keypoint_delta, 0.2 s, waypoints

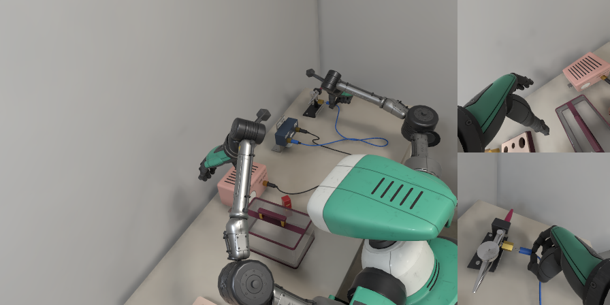R 255 1009 1451, -16 98 15, 70 0 71, 0, tips 17 37 106, 20 52 108, 7 45 62, -10 42 56, -22 42 51. L -137 774 853, 0 100 0, 84 0 -54, 96, tips 15 12 123, 21 -106 124, 4 -106 125, -13 -107 122, -28 -104 102. Base. Camera 1053, -11 62 77, 98 17 0

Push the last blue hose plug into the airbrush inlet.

R490500503496499498502499504t502511495i501490494m500500500r501500500l501499501 L500500500 B500499500
